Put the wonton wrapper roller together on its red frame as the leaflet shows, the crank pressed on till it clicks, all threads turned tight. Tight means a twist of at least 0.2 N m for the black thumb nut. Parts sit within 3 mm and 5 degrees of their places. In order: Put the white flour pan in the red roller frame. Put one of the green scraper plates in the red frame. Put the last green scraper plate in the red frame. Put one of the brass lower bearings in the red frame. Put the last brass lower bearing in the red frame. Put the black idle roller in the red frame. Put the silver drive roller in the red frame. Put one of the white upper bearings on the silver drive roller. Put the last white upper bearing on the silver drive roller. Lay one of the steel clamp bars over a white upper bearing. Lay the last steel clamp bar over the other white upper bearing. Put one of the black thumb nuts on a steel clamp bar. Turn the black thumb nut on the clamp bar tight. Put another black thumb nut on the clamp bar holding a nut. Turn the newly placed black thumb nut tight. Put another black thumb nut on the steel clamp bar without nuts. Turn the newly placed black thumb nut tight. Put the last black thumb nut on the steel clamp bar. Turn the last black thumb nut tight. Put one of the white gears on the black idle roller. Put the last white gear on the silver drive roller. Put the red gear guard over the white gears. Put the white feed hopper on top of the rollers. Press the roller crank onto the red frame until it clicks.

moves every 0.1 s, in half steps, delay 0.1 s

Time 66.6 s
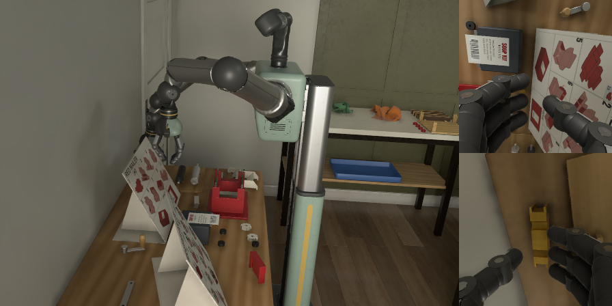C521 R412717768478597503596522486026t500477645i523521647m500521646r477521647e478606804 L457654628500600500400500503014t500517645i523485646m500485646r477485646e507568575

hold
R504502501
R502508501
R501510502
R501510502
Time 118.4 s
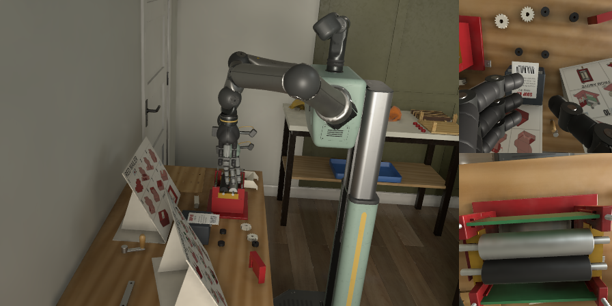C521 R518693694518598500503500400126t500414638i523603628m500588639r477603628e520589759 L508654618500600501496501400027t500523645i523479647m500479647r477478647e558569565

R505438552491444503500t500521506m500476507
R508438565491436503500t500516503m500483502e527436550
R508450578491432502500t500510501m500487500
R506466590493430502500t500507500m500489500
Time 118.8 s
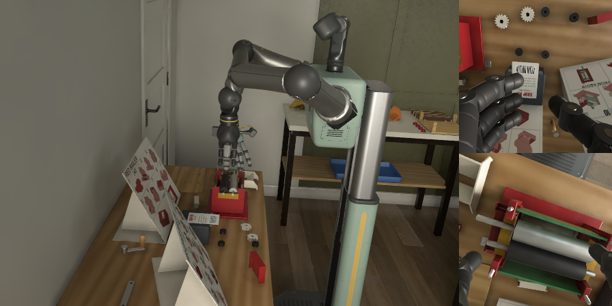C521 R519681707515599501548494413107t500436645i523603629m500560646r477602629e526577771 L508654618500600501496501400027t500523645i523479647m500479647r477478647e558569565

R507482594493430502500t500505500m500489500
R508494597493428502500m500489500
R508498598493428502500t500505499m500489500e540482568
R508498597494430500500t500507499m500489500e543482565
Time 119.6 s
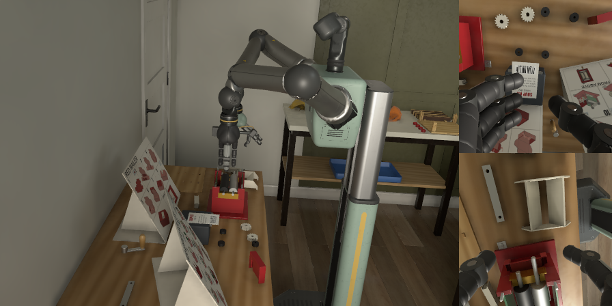C521 R521679749510599504600490501065t500451645i523603629m500533646r477602629e545572804 L508654618500600501496501400027t500523645i523479647m500479647r477478647e558569565

R509528588498428501500t500510500m500490500
R505546579498430501500t500510500m500495500e532546552
R505562566498430499500t500510500m500496500e523558547
R505572560498428499500t500511500e519570539
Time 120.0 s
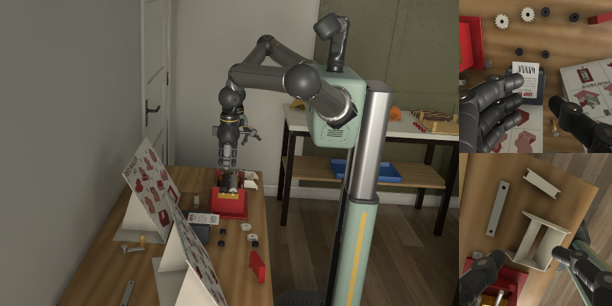C521 R523691768507600506581491558043t500463645i523603629m500524646r477602629e554582816 L508654618500600501496501400027t500523645i523479647m500479647r477478647e558569565

R505574554499430502500t500511500e521574535
R507578554500430500500t500505500e525572535
R506578548500430500500t500509498i500498502m500485495r500498502e522566525
R505576537500434500500t500501500i500500501m500500501r500501500e514562515
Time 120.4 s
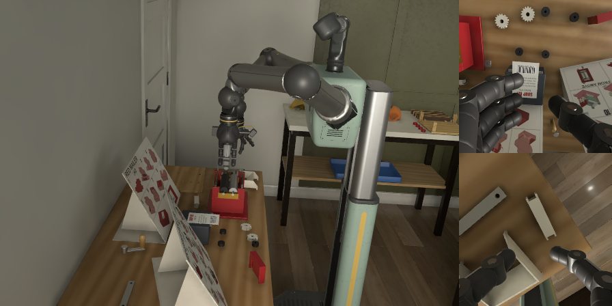C521 R523706779504600508547491588032t500470645i523602629m500520646r477602630e559597823 L508654618500600501496501400027t500523645i523479647m500479647r477478647e558569565

R503568524500450500500t500504500m500503501e508554509
R503556511500470500500t500507499i500499501m500496499r500499500e503544503 L502498499
R501528502t500503500i500500499m500503500r500500499e500524500
R502508499499496502500r500502498
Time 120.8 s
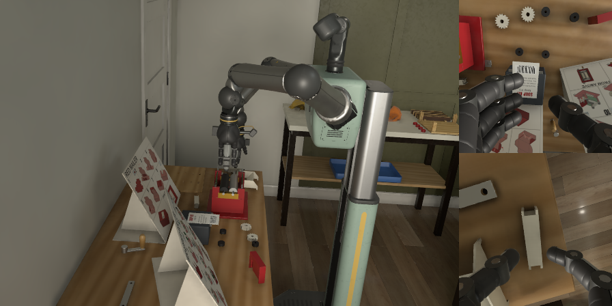C521 R523719782502600508523491597023t500476644i523601631m500517645r477599632e560606824 L508654618500600501496501400027t500523645i523479647m500479647r477478647e558569565

Ri500503497
Rm500503501
hold
hold
R501498498
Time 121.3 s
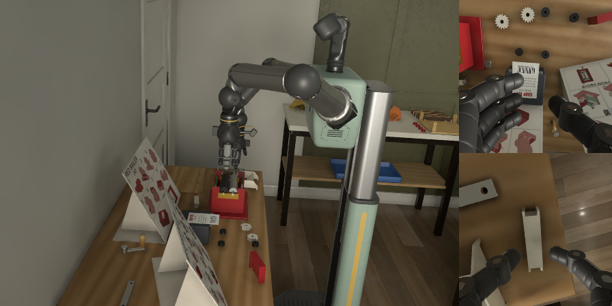C521 R523719782502600508522492597029t500475644i523600631m500523647r477601631e561606824 L508654618500600501496501400027t500523645i523479647m500479647r477478647e558569565

R501498498
R501498498
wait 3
R500504500
R499508502
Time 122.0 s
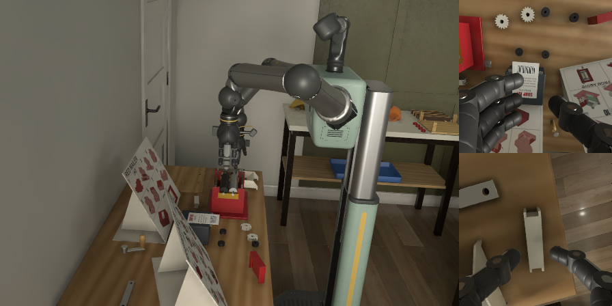C521 R523719782502600508522492597030t500475644i523600631m500523647r477601631e560607824 L508654618500600501496501400027t500523645i523479647m500479647r477478647e558569565

R499510502
R499508502
R502508501
R502510501
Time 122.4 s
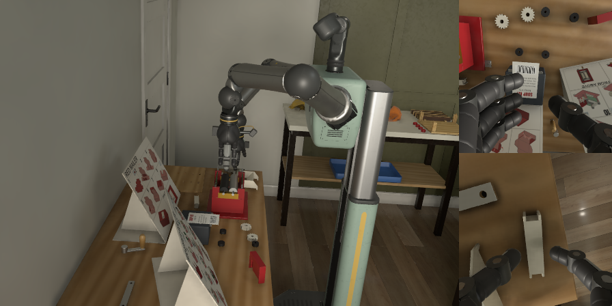C521 R523721782502600508522492597030t500475644i523600631m500523647r477601631e560608824 L508654618500600501496501400027t500523645i523479647m500479647r477478647e558569565

R502510501
R502510501
R502510499
R502510499
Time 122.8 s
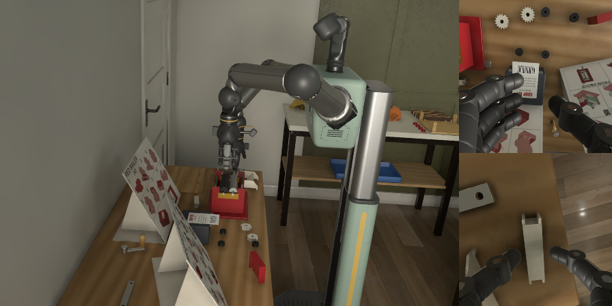C521 R523724782502600508522492597030t500475644i523600631m500523647r477601631e559609823 L508654618500600501496501400027t500523645i523479647m500479647r477478647e558569565

R502506501
hold
hold
hold
hold
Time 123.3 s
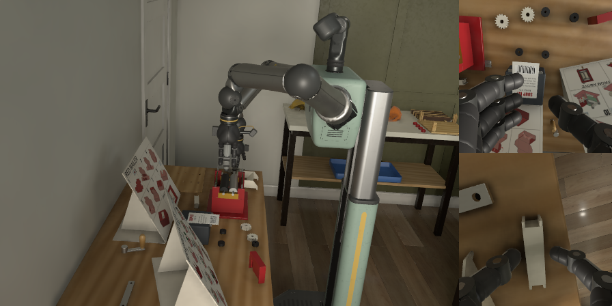C521 R523725782502600508522492597029t500475645i523600631m500522647r477601631e559609823 L508654618500600501496501400027t500523645i523479647m500479647r477478647e558569565

Rt500501501i500502498m500497500r500502498
Rt500505501m500494500
Rt500508500m500491500
Rt500511500m500495500
Rt500506500m500495500
Rt500502499m500496498
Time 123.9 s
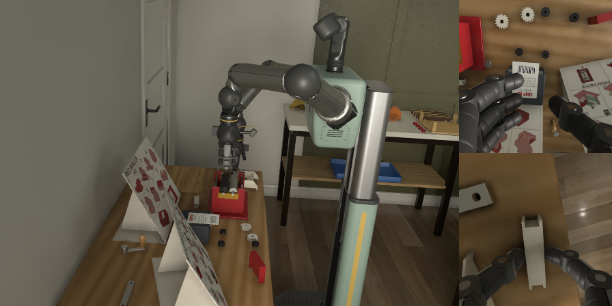C521 R523725782502600508522492597016t500482645i523600632m500516647r477600631e559609823 L508654618500600501496501400027t500523645i523479647m500479647r477478647e558569565

Rt500515493i500501499m500473487r500500499
Rt500528484i500498502m500456471r500497502
Rt500535478i500495504m500451461r500495504
Ri500494505r500495504
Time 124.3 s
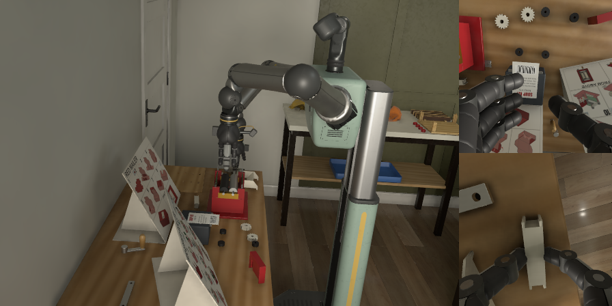C521 R523725782502600508522492597012t500484644i523597634m500514646r477594636e559609823 L508654618500600501496501400027t500523645i523479647m500479647r477478647e558569565

Ri500494504m500451461r500496503
Ri500495504r500497502
Ri500495503
R502490499i500495503
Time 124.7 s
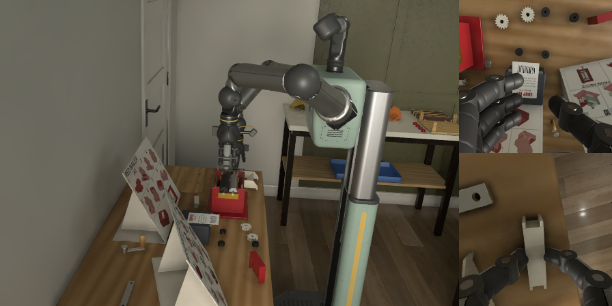C521 R523725782502600508522492597011t500485644i523591639m500514646r477590639e559609823 L508654618500600501496501400027t500523645i523479647m500479647r477478647e558569565

R501462496r500498501
R501434490i500496502r500497502
R499416477501498498500i500496502r500497502
R498408464501496498500i500495502r500497502e485456489
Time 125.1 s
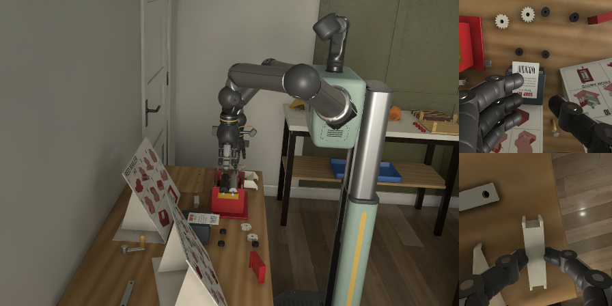C521 R523715781502600508522492597011t500485644i523585642m500514646r477588641e560605824 L508654618500600501496501400027t500523645i523479647m500479647r477478647e558569565

R496408451500494500500i500495502r500499500
R496418443
R496426430501496498500i500496502r500499500e449446455
R495440419501494498500r500497502e437430439
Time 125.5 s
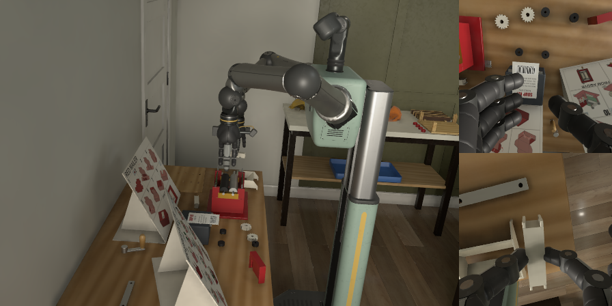C521 R521696769501600508519492598011t500485644i523580644m500514646r477585642e554594819 L508654618500600500496500400027t500523645i523479647m500479647r477478647e558569565

R494460410r500495502e433444430
R494478404500496500500e433468425
R493488400500496500500e431484417
R491494397498496499500r500497501e435484409
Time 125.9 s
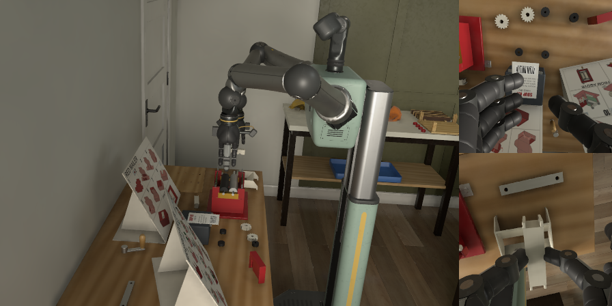C521 R520688749501600509515491598011t500485644i523577645m500514646r477580644e539585802 L508654618500600501496501400027t500523645i523479647m500479647r477478647e558569565

R493496398498494499500e444472402
R493494400e451480400
R493494400500496500500e457494408
R495494400500496500500e463502409
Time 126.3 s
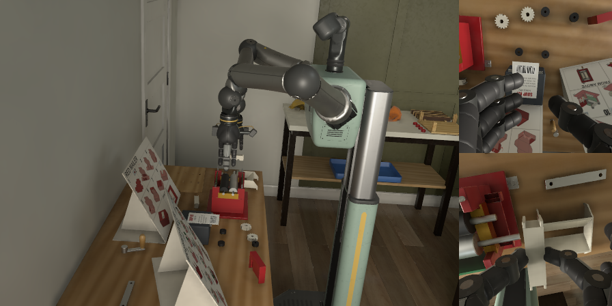C521 R517687724502600509512491599011t500485644i523577645m500514646r477578645e528581781 L508654618500600501496501400027t500523645i523479647m500479647r477478647e558569565

R493494400498496501500e470502405
R492494402498496501500
R494496402498494499500
R492494402500494500500
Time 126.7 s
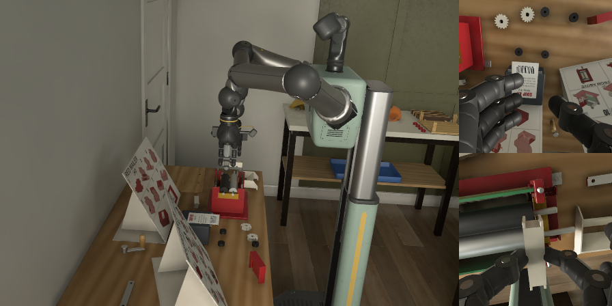C521 R516686704501600509509491599011t500485644i523577645m500514646r477578645e522581760 L508654618500600501496501400027t500523645i523479647m500479647r477478647e558569565

R493494400499496502500
R493496400499496502500
R493502406498496499500
R495512419498496499500
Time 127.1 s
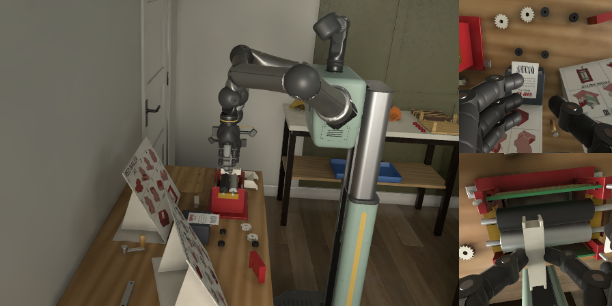C521 R513686681501600509505491599011t500485644i523577645m500514646r477578645e521584739 L508654618500600501496501400027t500523645i523479647m500479647r477478647e558569565

R498528451
R499534481499498502500
R501522498
hold
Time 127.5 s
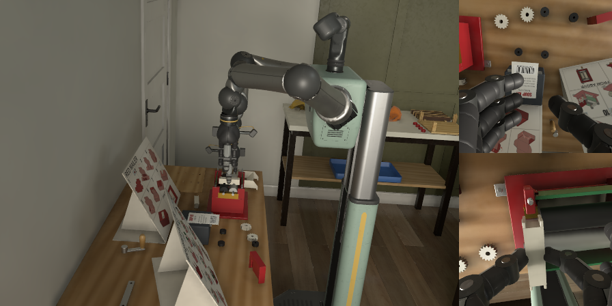C521 R513692672501600509503491600011t500485644i523577645m500514646r477578645e522588731 L508654618500600501496501400027t500523645i523479647m500479647r477478647e558569565

hold
hold
hold
hold
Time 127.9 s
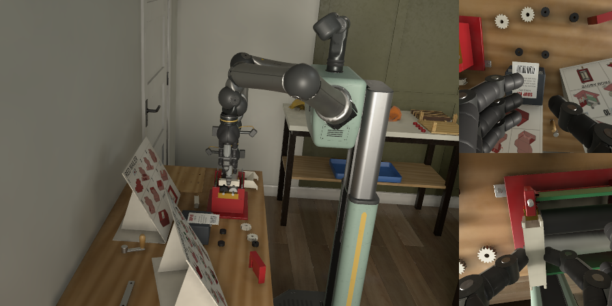C521 R513692672501600509503491600011t500485644i523577645m500514646r477578645e522588732 L508654618500600501496501400027t500523645i523479647m500479647r477478647e558569565

R503498503
hold
hold
hold
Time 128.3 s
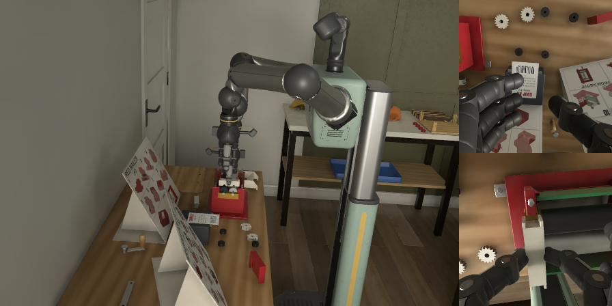C521 R513692672501600509503491600011t500485644i523577645m500514646r477578645e522588732 L508654618500600501496501400027t500523645i523479647m500479647r477478647e558569565

R501506502
R501514504
R501512502498500499500
R501508502
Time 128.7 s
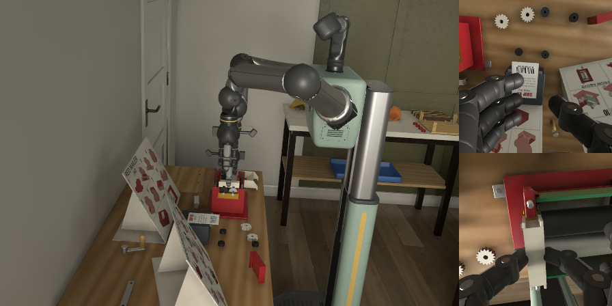C521 R513695672501600508503492600011t500485644i523577645m500514646r477578645e521590732 L508654618500600501496501400027t500523645i523479647m500479647r477478647e558569565

R501506502
R501506502
hold
hold
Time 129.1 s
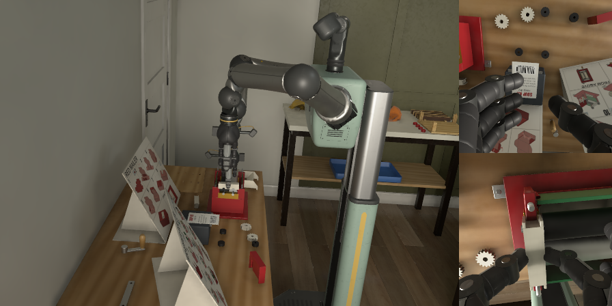C521 R512696672501600508503492600011t500485644i523577645m500514646r477578645e521591732 L508654618500600501496501400027t500523645i523479647m500479647r477478647e558569565

hold
R503510503
R503522503
R504520501
R502514501
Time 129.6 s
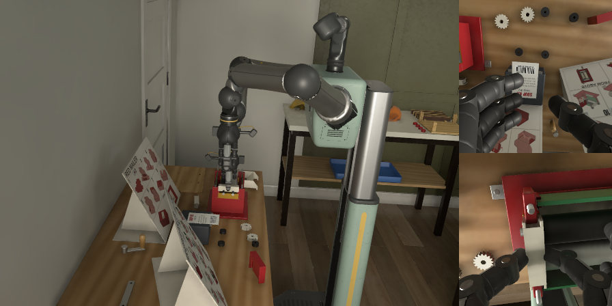C521 R513700672502600508503492600011t500485644i523577645m500514646r477578645e521593731 L508654618500600501496501400027t500523645i523479647m500479647r477478647e558569565

hold
R501500502
hold
hold
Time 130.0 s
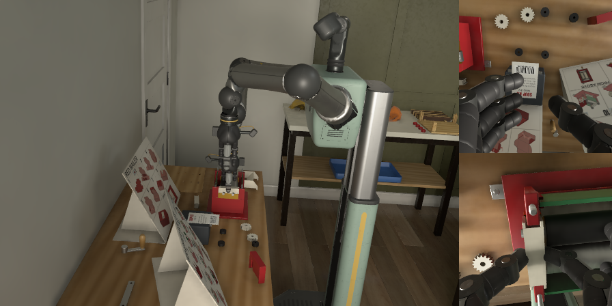C521 R513700672501600508503492600011t500485644i523577645m500514646r477578645e521593731 L508654618500600501496501400027t500523645i523479647m500479647r477478647e558569565

Rt500518492m500471485
Rt500501500m500499500
Rt500499500m500500501
Rm500501500
Rt500500499
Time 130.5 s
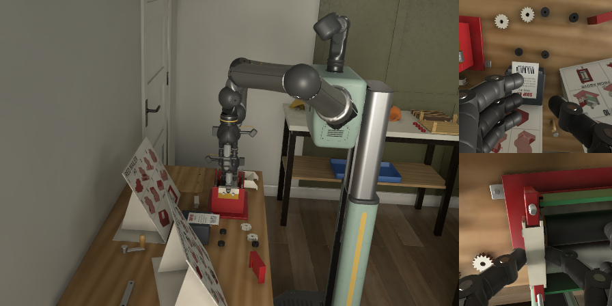C521 R513700672501600508503492600015t500482645i523577645m500515646r477578645e521593731 L508654618500600501496501400027t500523645i523479647m500479647r477478647e558569565

Rt500500499m500501500
Rt500496499i500502499m500505500r500502499
Rt500494500i500513493m500507500r500512494
Rt500494501i500517490m500508501r500517491
Rt500497501i500519488m500507501r500516490
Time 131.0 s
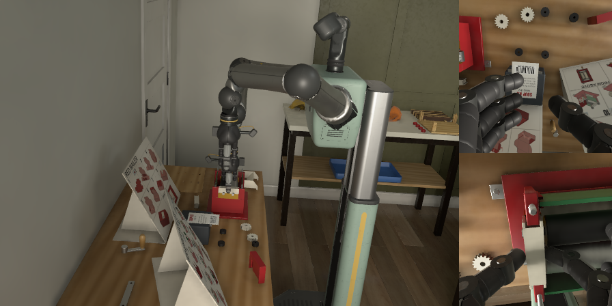C521 R513700672501600508503492600022t500478644i523584642m500518645r477585642e521593731 L508654618500600501496501400027t500523645i523479647m500479647r477478647e558569565

R501492502t500499501m500506502r500512492
R501480504i500508493m500506502r500507494
R501468502i500504496m500502501r500508493
R504464501i500503497m500498500
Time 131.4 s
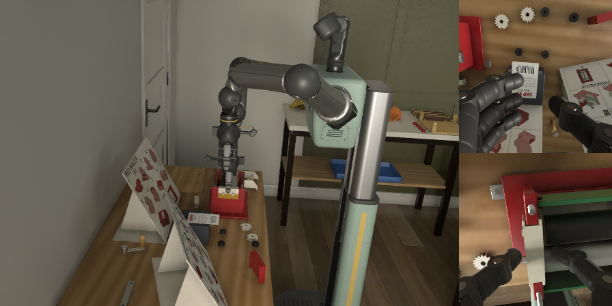C521 R512697672501600508503492600031t500476645i523600631m500525647r477598633e521591732 L508654618500600501496501400027t500523645i523479647m500479647r477478647e558569565

R504470501m500497499r500504496
Rm500497499r500504497
hold
Rm500499500
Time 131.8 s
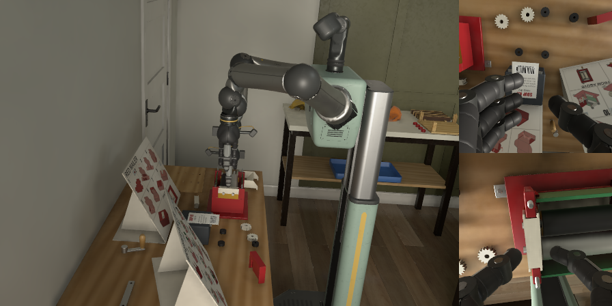C521 R512693672501600508503492600028t500476645i523602629m500522646r477601631e521589732 L508654618500600501496501400027t500523645i523479647m500479647r477478647e558569565

Rr500501499
R503492518499502502500 L497504516500506500500t500502500i500498500m500498500r500499500
R504480543499508502500 L488516538499516502500
R503470572498512501500e495476572 L479528563499526502500
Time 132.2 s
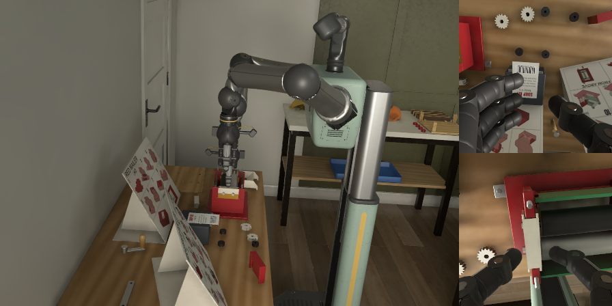C521 R513691676501600508506492600028t500476645i523602629m500522646r477603629e521587737 L507656621500600501490501400029t500524645i523478647m500478647r477478647e554568568

R504466591498512501500e499468592 L474534580499534502500
R503460601498514501500 L469538589499538502500
R504460597498516499500 L470538587499538502500
R505460595498516499500 L471540583501538504500e438504573
